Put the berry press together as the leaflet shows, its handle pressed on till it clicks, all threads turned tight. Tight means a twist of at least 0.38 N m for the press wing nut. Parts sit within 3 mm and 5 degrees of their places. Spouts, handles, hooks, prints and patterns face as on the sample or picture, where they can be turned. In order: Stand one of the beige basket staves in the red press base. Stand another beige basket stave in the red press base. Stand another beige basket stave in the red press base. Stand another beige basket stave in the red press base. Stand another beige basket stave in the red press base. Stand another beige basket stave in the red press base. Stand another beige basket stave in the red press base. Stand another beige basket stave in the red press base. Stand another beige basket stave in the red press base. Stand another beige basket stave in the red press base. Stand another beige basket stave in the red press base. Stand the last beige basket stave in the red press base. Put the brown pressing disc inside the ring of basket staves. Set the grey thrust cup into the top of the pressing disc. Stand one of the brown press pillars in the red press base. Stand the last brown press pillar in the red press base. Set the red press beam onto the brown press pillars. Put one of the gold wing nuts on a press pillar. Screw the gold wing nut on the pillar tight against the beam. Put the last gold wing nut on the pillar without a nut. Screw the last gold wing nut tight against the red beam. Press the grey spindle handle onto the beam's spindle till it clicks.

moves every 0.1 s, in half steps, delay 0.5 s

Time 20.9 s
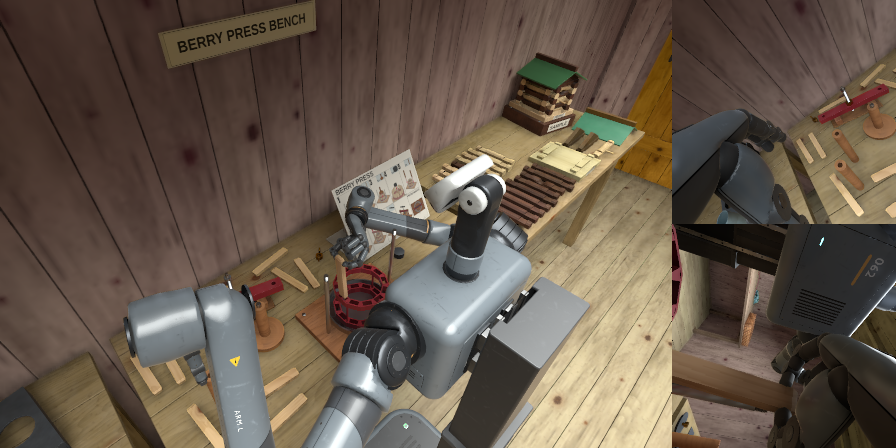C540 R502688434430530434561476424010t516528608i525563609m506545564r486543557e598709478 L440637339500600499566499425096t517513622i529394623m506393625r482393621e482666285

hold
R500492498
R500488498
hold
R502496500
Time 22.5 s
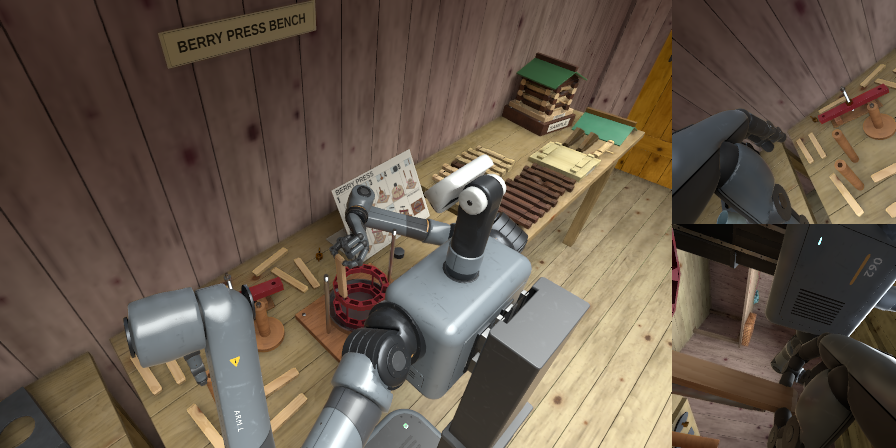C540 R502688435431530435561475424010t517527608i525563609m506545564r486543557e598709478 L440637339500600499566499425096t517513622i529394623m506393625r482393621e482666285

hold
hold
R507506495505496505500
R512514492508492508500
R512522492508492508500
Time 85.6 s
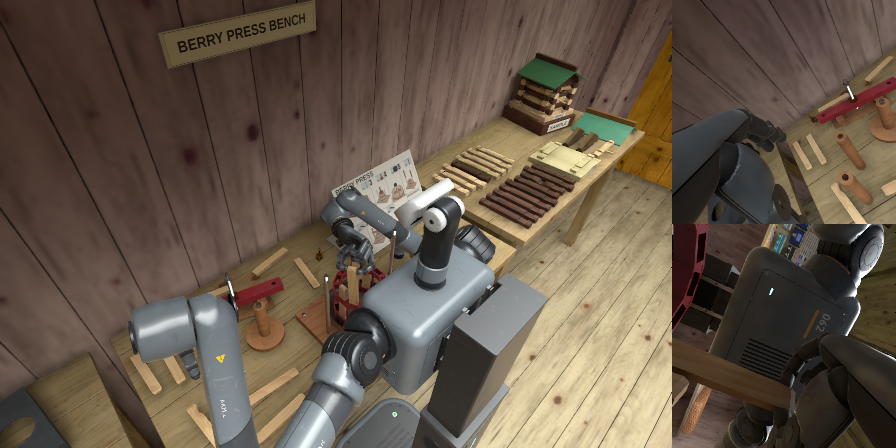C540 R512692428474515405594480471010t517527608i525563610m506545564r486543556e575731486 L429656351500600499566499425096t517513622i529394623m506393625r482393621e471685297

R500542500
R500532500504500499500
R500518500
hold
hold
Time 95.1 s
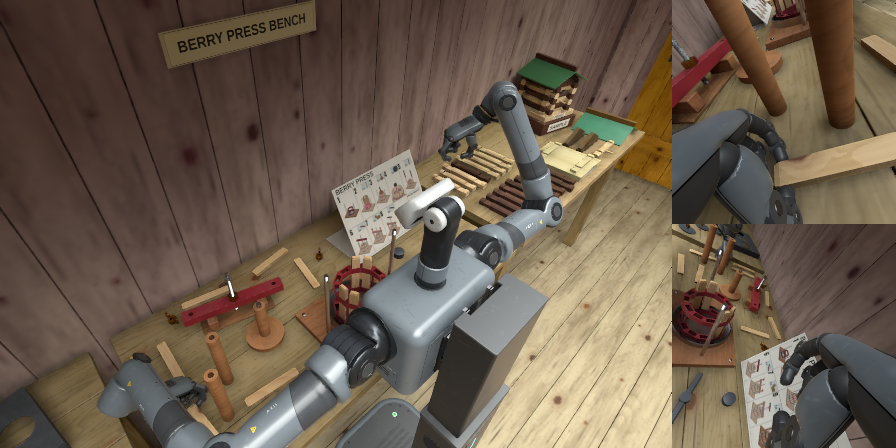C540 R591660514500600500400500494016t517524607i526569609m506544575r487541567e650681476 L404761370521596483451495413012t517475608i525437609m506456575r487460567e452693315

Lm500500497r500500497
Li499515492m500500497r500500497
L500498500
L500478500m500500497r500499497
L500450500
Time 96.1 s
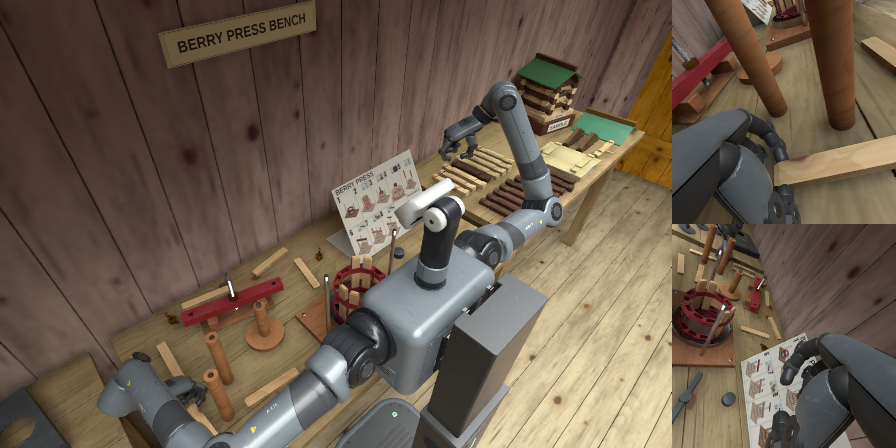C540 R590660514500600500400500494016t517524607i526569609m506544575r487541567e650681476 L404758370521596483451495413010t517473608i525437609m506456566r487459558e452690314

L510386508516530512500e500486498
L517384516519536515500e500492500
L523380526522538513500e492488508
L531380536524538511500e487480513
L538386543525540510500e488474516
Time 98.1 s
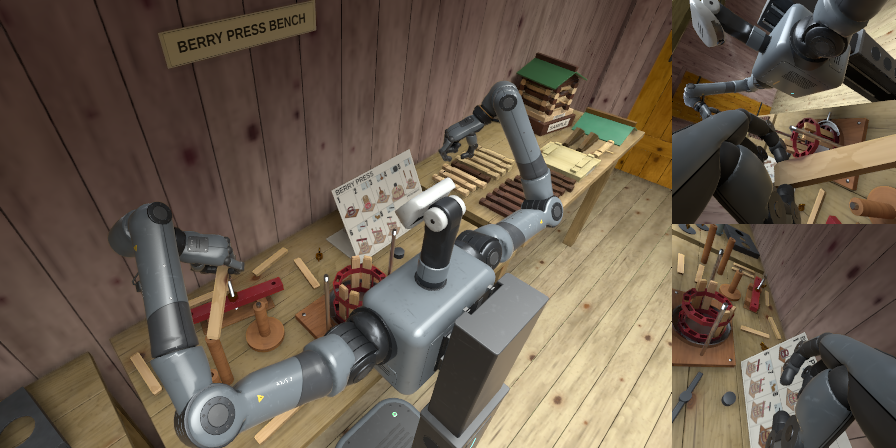C540 R591660514500600500400500494016t517524607i526569609m506544575r487541567e650681476 L439663406510592539401513494011t517473608i525437609m506455564r487458557e447660323

L581468559523534491500e448552579
L595466568525538489500e450552597
L602470568525538487500e454558617
L607474565524538485500e467566632
L608478559524538483500e483560640
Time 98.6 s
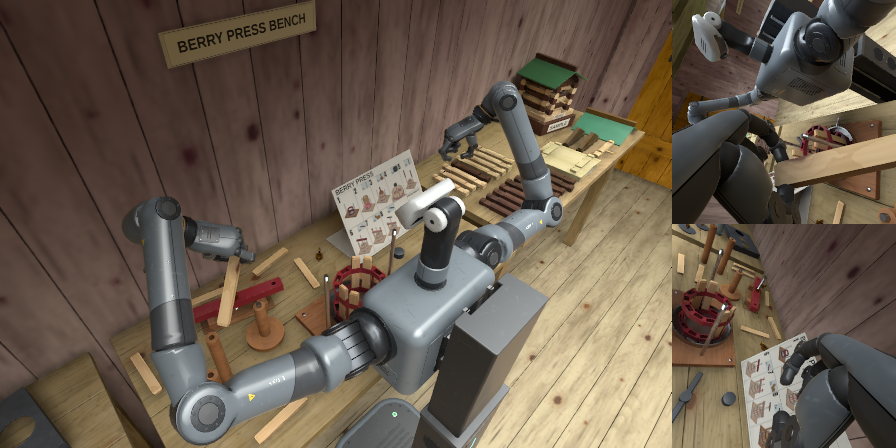C540 R591660514500600500400500494016t517524607i526569609m506544575r487541567e650681476 L447658412516588544401514506011t517473608i525437609m506455564r487458557e441665330

L609484555522538482500e500558639
L609488553521538480500e515550634
L613490552519538478500e533554636
L616494550518538475500e544544624
L617500544516538475500e550536605
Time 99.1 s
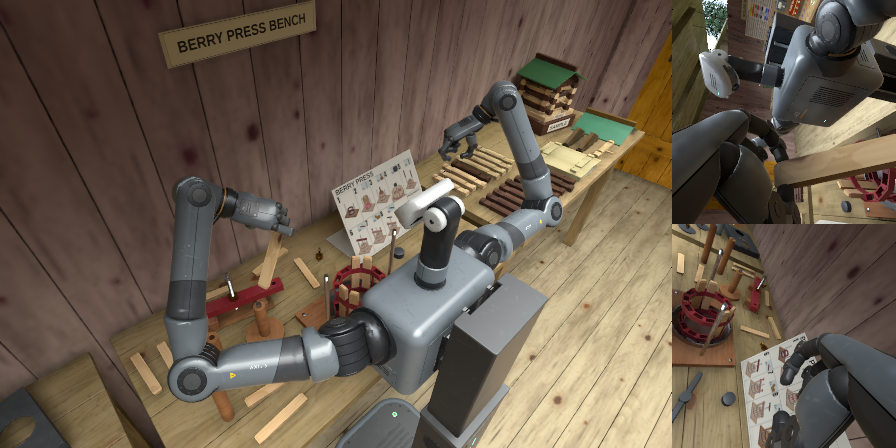C540 R591660515500600500400500494016t517524607i526569609m506544575r487541567e650681476 L475650430543574552412520544011t517473608i525437609m506455564r487458557e431681363

L616506540514538474500e565542603
L613514533514536474500e581552598
L608524528511534476500e579550577
L588542519507530479500e564548545
L561564511504524482500e548556515
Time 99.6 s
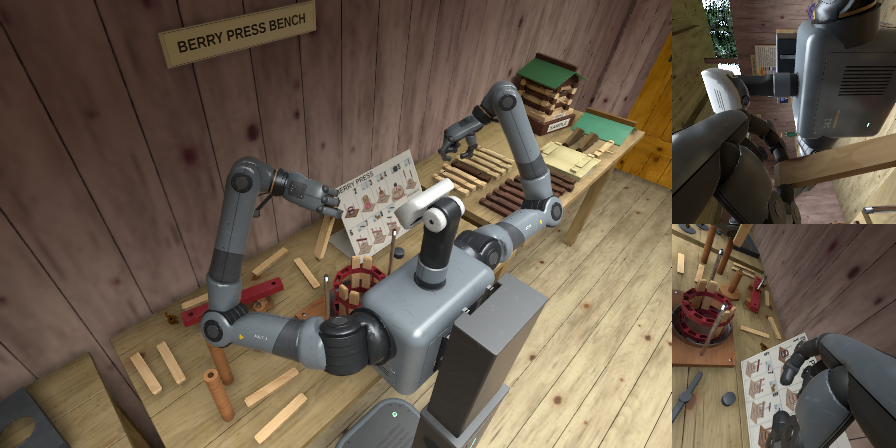C540 R591660515500600500400500494016t517524607i526569609m506544575r487541567e650681476 L507647444573554542439524576010t517473608i525437609m506455564r487458557e440693398

L528596504502512490500e527570481
L506614501e511574457
L496610499e505562452
L496592499500500500500e503548458
L500576500e503536466
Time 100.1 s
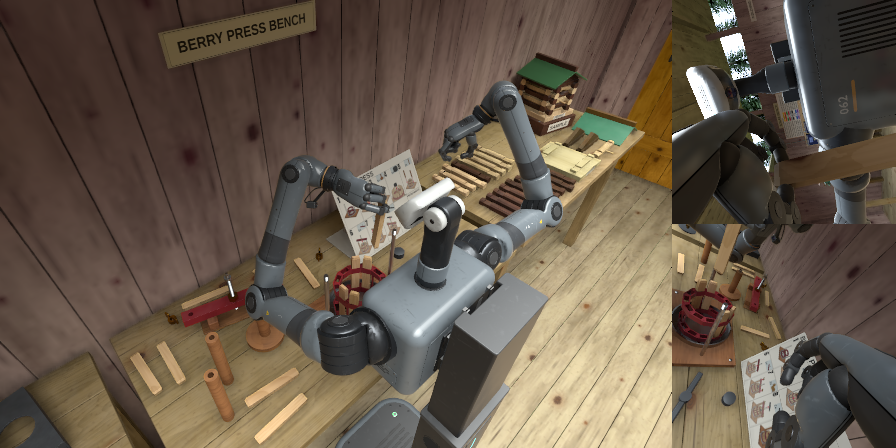C540 R591660515500600500400500494016t517524607i526569609m506544575r487541567e650681476 L536653451592534519472526592010t517473608i525437609m506455564r487458557e458706415

L502558500
L500530500
L498510498
hold
hold
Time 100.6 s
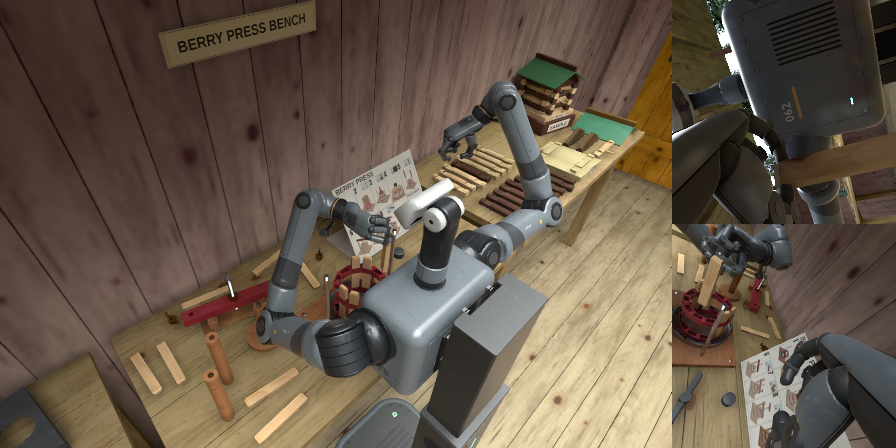C540 R591660514500600500400500494016t517524607i526569609m506544575r487541567e650681476 L538680451594530516476526594010t517473608i525437609m506455564r487458557e461722403

hold
L503502503
L505504505
L505506505
L505508503
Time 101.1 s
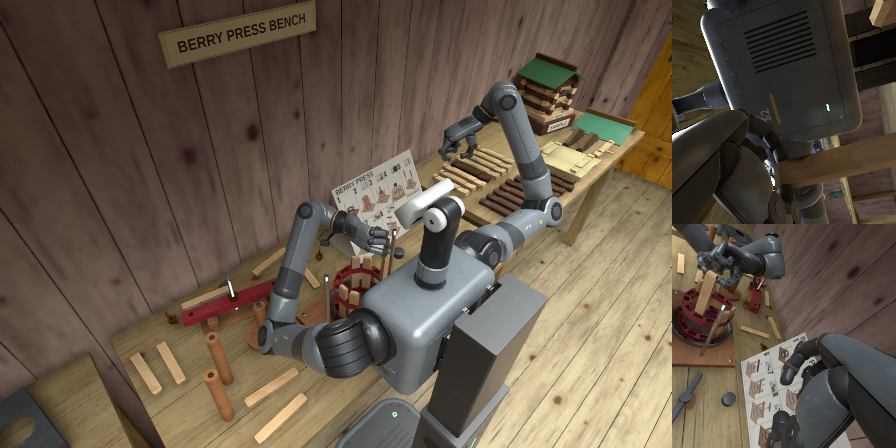C540 R591660514500600500400500494016t517524607i526569609m506544575r487541567e650681476 L538686451594531516476526594010t517473608i525437609m506455564r487458557e461724401

L504510501
L500510500
L498510500
L500510500
hold
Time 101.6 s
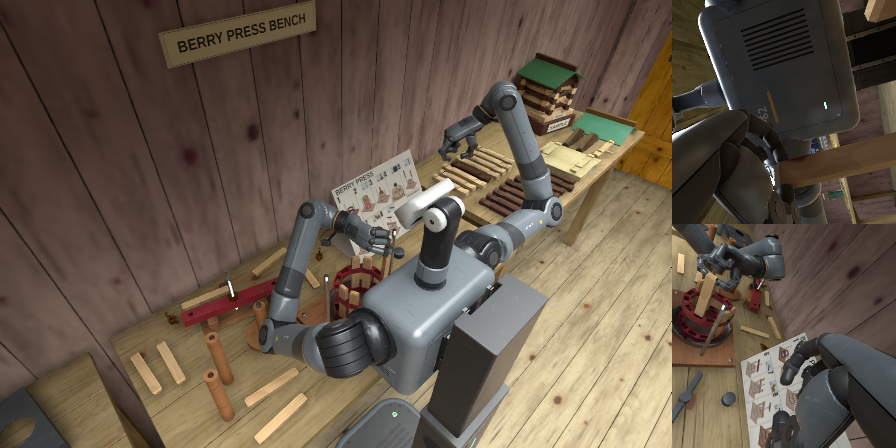C540 R591660515500600500400500494016t517524607i526569609m506544575r487541567e650681476 L539688452594531516476526594010t517473608i525437609m506455564r487458557e462725402

hold
L498502498
L495510495503500497500
L492520492503502495500i499516491r500499500
L493530494503502497500
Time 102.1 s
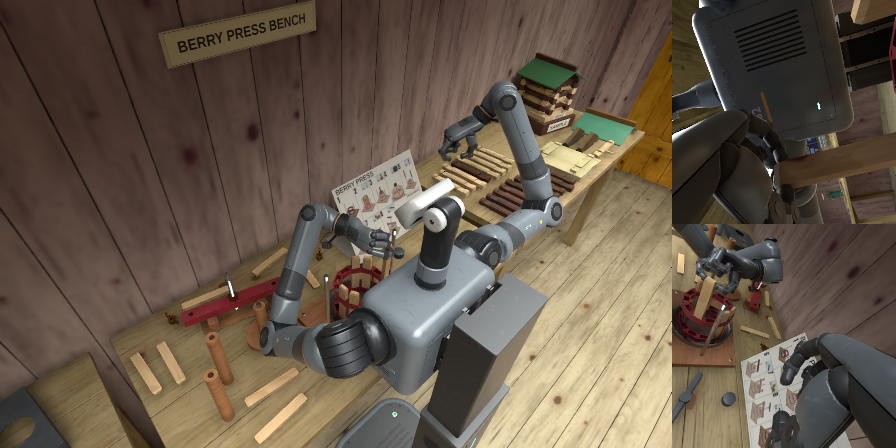C540 R591660515500600500400500494016t517524607i526569609m506544575r487541567e650681476 L539690452594531516476526594010t517473608i525437609m506455564r487458557e462726401

L497542497
L498548500500500502500
L500550500499500504500
L500552500499500504500e498508481
L498550500499500504500
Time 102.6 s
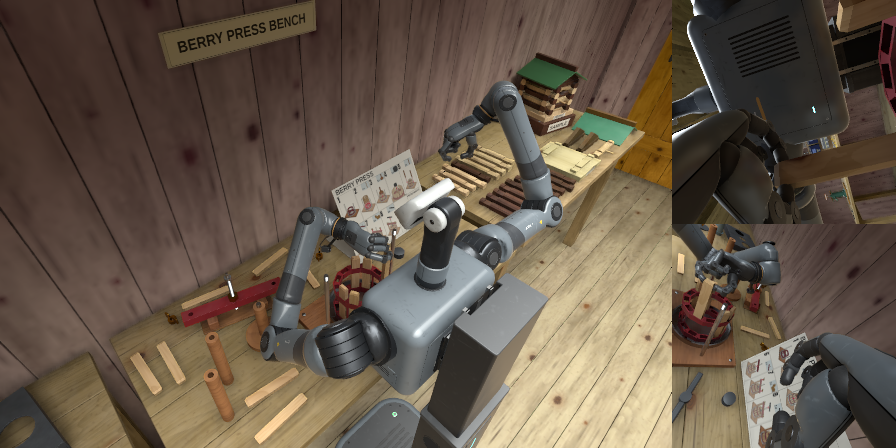C540 R591660514500600500400500494016t517524607i526569609m506544575r487541567e650681476 L538694451595528516477525594011t517473608i525437609m506455564r486457556e463729398

L498540500
L500526500
L500512500
hold
hold
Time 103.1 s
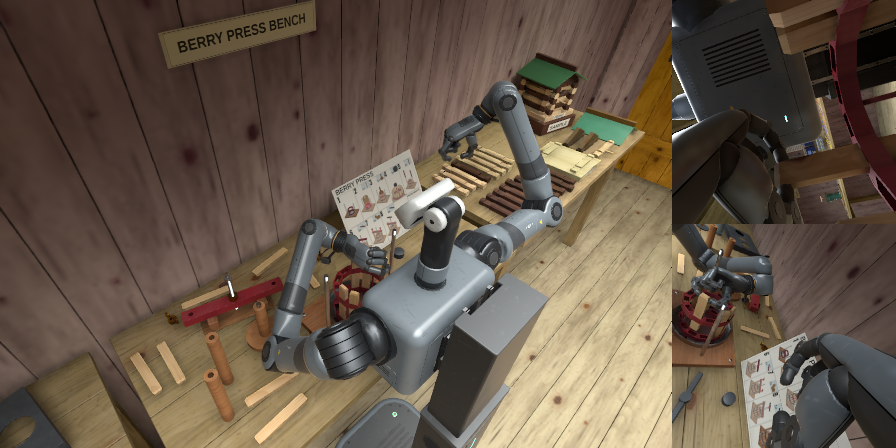C540 R591660515500600500400500494016t517524607i526569609m506544575r487541567e650681476 L538708450594530515477525594011t517473608i525437609m506455564r486457557e464732392

Lt502489496i499512494
Lt501496499i500504498
Lt500501500i500499500
Lt500502500i500499500
Lt500502500i500498500
Lt500503500i500498500
Lt500504500i500497499
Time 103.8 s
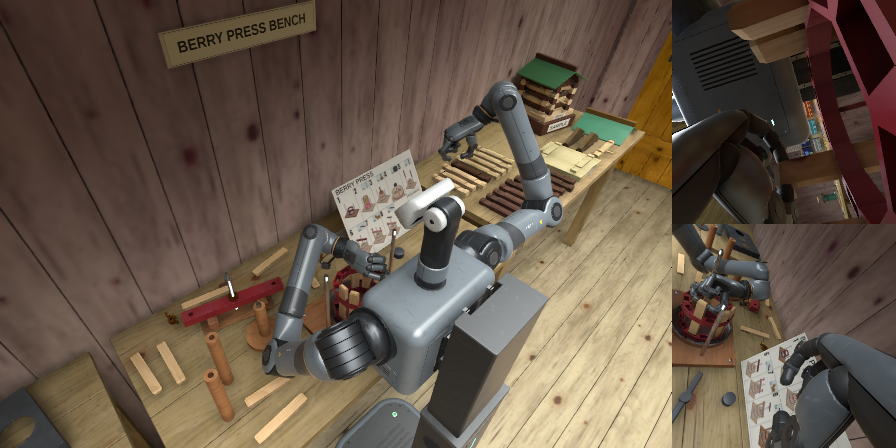C540 R591660515500600500400500494016t517524607i526569609m506544575r487541567e650681476 L538711450594530515477525594011t517473608i525437609m506455564r486457557e464733391

Lt500502500i500496500m500501503r500501503
Lt500499500m500500506r500502506
Li500499500m500500506r500503507
Lm500500506r500501506
Lm500501505
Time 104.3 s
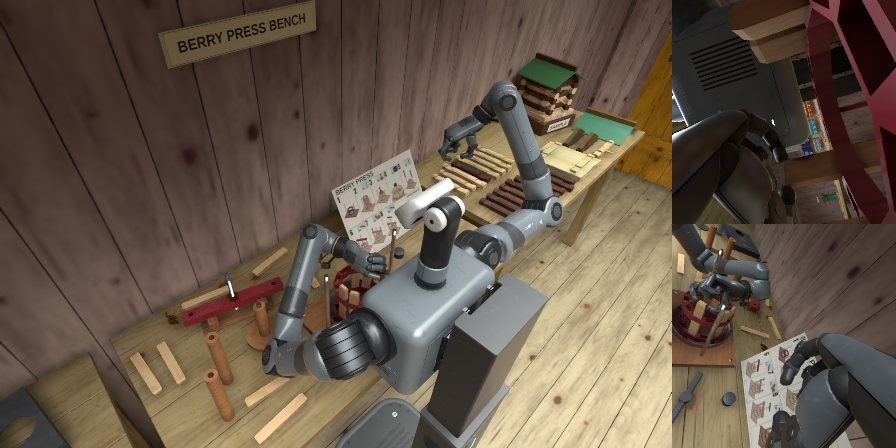C540 R591660515500600500400500494016t517524607i526569609m506544575r487541567e650681476 L538711450594530515477525594015t517476608i526434609m506455564r486457557e464733391

Lm500501504r500500502
Lm500500502
Lr500500501
Lr500500501
hold
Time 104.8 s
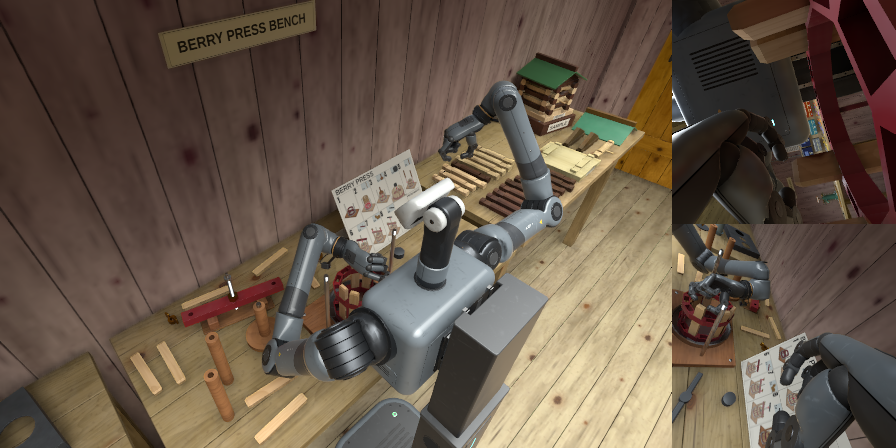C540 R591660515500600500400500494016t517524607i526569609m506544575r487541567e650681476 L538711450594530515477525594017t517476608i526431609m506456572r487460565e464733391

L500482500
L500462500t500502500i500498500
L497462514498492508500t500504500i500496500
L491476533497480516500
L483492549495470521500
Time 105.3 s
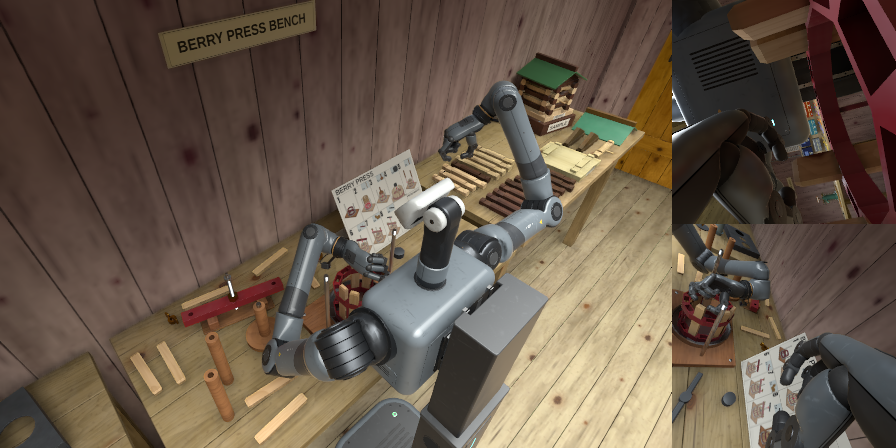C540 R591660515500600500400500494016t517524607i526569609m506544575r487541567e650681476 L538711450594530515477525594016t517476608i526431609m506456574r487460567e464733391

L477502558490466525500
L469508565488460528500
L462510569485454531500e463458508
L455514572480452533500e463454508
L449516573477450532500e469454510
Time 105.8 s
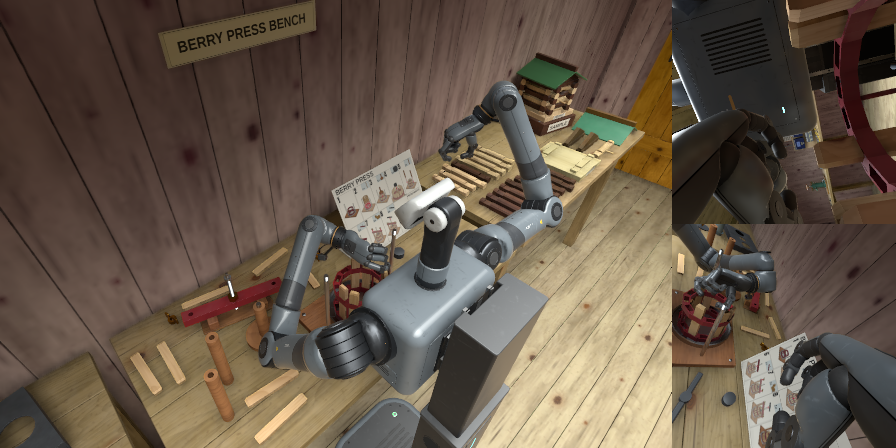C540 R591660515500600500400500494016t517524607i526569609m506544575r487541567e650681476 L536705457588540526462524590022t517480608i526427609m506456574r487460567e460728395

L444520567473450529500e473456510
L441522565472450525500e477456511
L437524562469450522500
L434526557467450521500
L429528552465450519500
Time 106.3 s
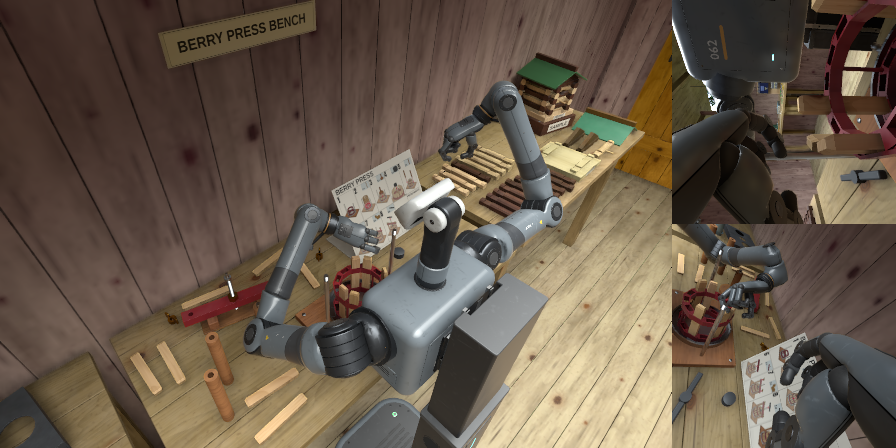C540 R591660514500600500400500494016t517524607i526569609m506544575r487541567e650681476 L524709477556568547424520562022t517480608i526427609m506456574r487460567e452717398

L426530549464450515500
L423534544463450510500
L420536538462450506500
L419540531461452502500
L420542527461452500500
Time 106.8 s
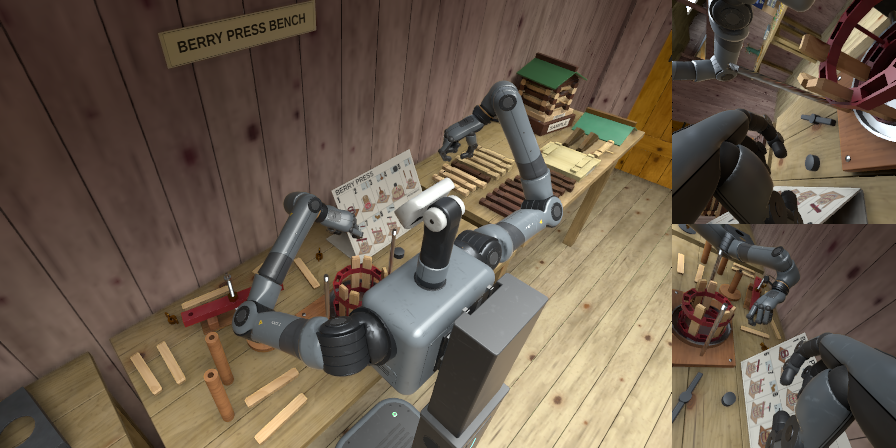C540 R591660515500600500400500494016t517524607i526569609m506544575r487541567e650681476 L505717493518590540402513515022t517480608i526427609m506456574r487460567e448705403

L421546522464452498500
L425548516466454495500
L434548510469460491500
L447546507474464490500
L458546503479470491500
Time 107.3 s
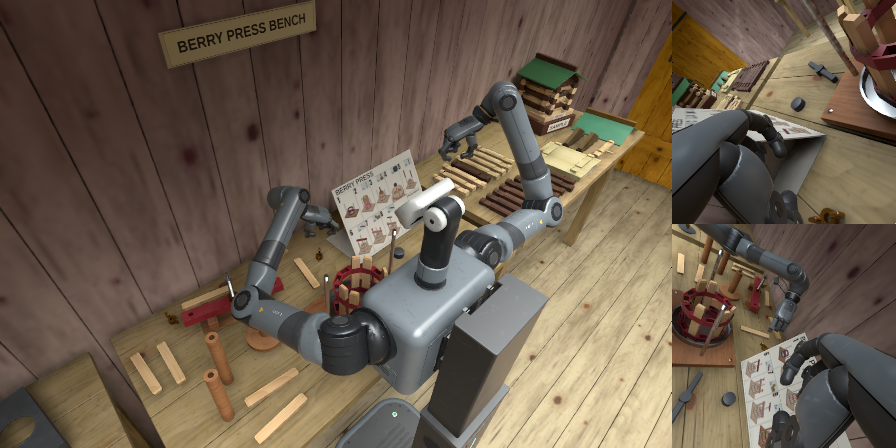C540 R591660515500600500400500494016t517524607i526569609m506544575r487541567e650681476 L483727502502600507406505466022t517480608i526427609m506456574r487460567e449699408

L469546501483476494500
L482542500491486496500
L492534498
L497522497
L498508500
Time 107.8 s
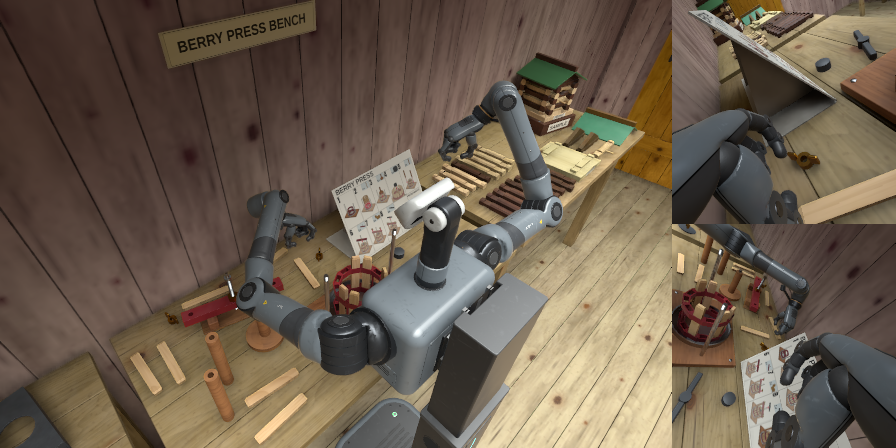C540 R591660515500600500400500494016t517524607i526569609m506544575r487541567e650681476 L467740504512598482425497434022t517480608i526427609m506456574r487460567e451698412

hold
hold
L500522500
L500546500500498502500
L500550500
